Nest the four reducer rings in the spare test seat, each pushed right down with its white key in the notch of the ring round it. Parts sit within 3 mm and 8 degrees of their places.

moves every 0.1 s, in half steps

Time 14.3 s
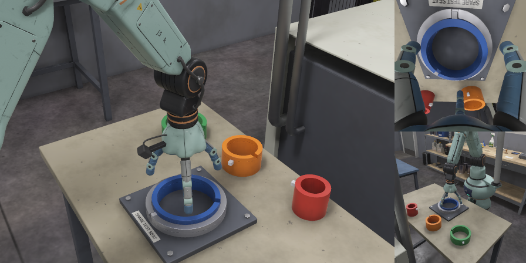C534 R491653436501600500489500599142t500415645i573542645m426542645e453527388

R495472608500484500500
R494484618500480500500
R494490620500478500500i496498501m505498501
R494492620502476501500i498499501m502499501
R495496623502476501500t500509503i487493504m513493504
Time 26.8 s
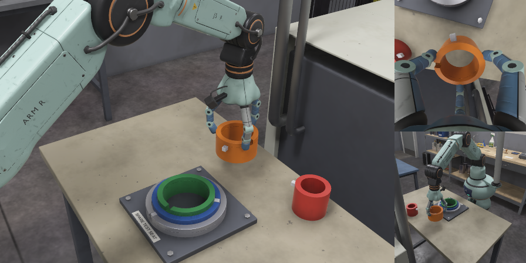C534 R519645465501600500473500596092t500444647i546527647m454526646e466547405

R430464412499502502500t500531495i458476485m541477486
R428474411499504502500
R427484409
R428494411499502502500
R434502419499502504500
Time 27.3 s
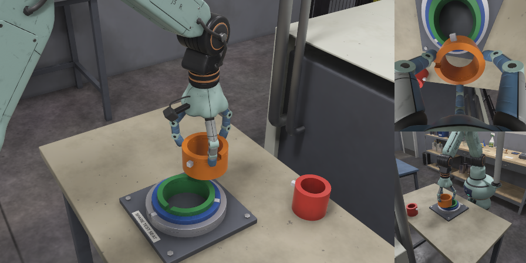C534 R500639441501600501476499597092t500444647i546527647m454526646e452526387

R447510434i459476486m541478487
R466516456498502501500
R481518477
R492510492
hold
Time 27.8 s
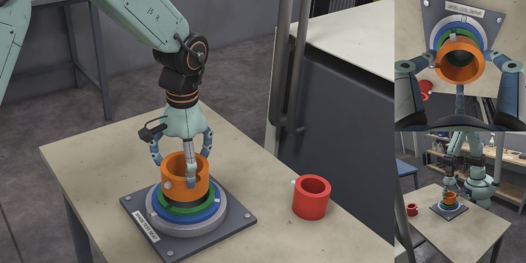C534 R491642431500600500477500597092t500444647i546527647m454526646e448522381

hold
R501500498
R501504498
R501506496
R501506496
R501506496501500498500
